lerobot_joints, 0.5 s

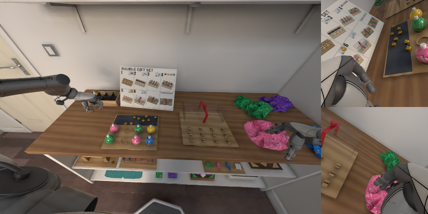R joints 52 108 -59 125 -106 45 -134, 478 -400 959, 0 0 -100, 100 0 0, 104, tips 9 -10 133, 25 112 135, 6 113 135, -11 113 131. L joints 39 101 -56 100 131 -42 -54, 522 549 890, 2 -1 -100, -69 72 -2, 12, tips 16 -30 122, 18 -71 124, 7 -47 80, -11 -43 71. Torso joints 668. Base. Head 14 42. Camera 135 21 1373, 72 18 -67, 24 -97 0
{"right_j1.pos": 51.5, "right_j2.pos": 107.6, "right_j3.pos": -58.7, "right_j4.pos": 124.7, "right_j5.pos": -105.9, "right_j6.pos": 45.1, "right_j7.pos": -134.2, "right_grip.pos": 100, "right_thumb_x.pos": 8.8, "right_thumb_y.pos": -10.0, "right_thumb_z.pos": 133.1, "right_index_x.pos": 24.9, "right_index_y.pos": 112.3, "right_index_z.pos": 134.9, "right_middle_x.pos": 6.5, "right_middle_y.pos": 112.7, "right_middle_z.pos": 135.3, "right_ring_x.pos": -11.4, "right_ring_y.pos": 113.1, "right_ring_z.pos": 131.3, "left_j1.pos": 39.1, "left_j2.pos": 100.9, "left_j3.pos": -56.1, "left_j4.pos": 100.2, "left_j5.pos": 131.2, "left_j6.pos": -42.0, "left_j7.pos": -54.0, "left_grip.pos": 12, "left_thumb_x.pos": 16.4, "left_thumb_y.pos": -30.5, "left_thumb_z.pos": 122.2, "left_index_x.pos": 17.8, "left_index_y.pos": -71.1, "left_index_z.pos": 123.6, "left_middle_x.pos": 6.6, "left_middle_y.pos": -46.8, "left_middle_z.pos": 80.0, "left_ring_x.pos": -10.7, "left_ring_y.pos": -43.1, "left_ring_z.pos": 71.1, "t1.pos": 667.7, "forward.pos": 0.0, "left.pos": 0.0, "turn_left.pos": 0.0, "pan.pos": 14.0, "tilt.pos": 42.0}

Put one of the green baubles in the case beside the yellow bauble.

{"right_j1.pos": 51.5, "right_j2.pos": 107.6, "right_j3.pos": -58.7, "right_j4.pos": 124.7, "right_j5.pos": -105.9, "right_j6.pos": 45.1, "right_j7.pos": -134.2, "right_grip.pos": 100, "right_thumb_x.pos": 8.8, "right_thumb_y.pos": -9.9, "right_thumb_z.pos": 133.1, "right_index_x.pos": 24.9, "right_index_y.pos": 112.2, "right_index_z.pos": 134.9, "right_middle_x.pos": 6.5, "right_middle_y.pos": 112.7, "right_middle_z.pos": 135.4, "right_ring_x.pos": -11.4, "right_ring_y.pos": 113.0, "right_ring_z.pos": 131.4, "left_j1.pos": 37.6, "left_j2.pos": 102.7, "left_j3.pos": -53.3, "left_j4.pos": 110.4, "left_j5.pos": 134.8, "left_j6.pos": -49.6, "left_j7.pos": -68.4, "left_grip.pos": 12, "left_thumb_x.pos": 16.6, "left_thumb_y.pos": -30.6, "left_thumb_z.pos": 122.2, "left_index_x.pos": 17.7, "left_index_y.pos": -71.4, "left_index_z.pos": 123.6, "left_middle_x.pos": 7.0, "left_middle_y.pos": -47.0, "left_middle_z.pos": 80.4, "left_ring_x.pos": -10.7, "left_ring_y.pos": -43.1, "left_ring_z.pos": 71.1, "t1.pos": 667.7, "forward.pos": 0.0, "left.pos": -0.1, "turn_left.pos": 0.0, "pan.pos": 14.0, "tilt.pos": 42.0}
